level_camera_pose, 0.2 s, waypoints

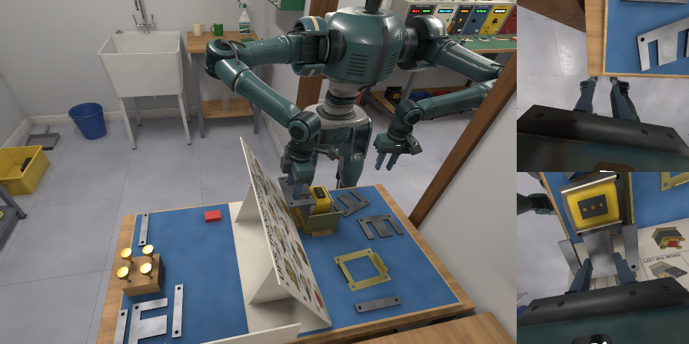R 124 548 550, 0 100 0, 20 0 -98, 40. L 459 589 715, 0 100 0, -100 0 -1, 30. Base. Camera 693, 3 66 75, 100 -4 0
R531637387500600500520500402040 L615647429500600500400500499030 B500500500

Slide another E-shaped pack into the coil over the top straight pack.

R531640387501600500518500402028 B500501500
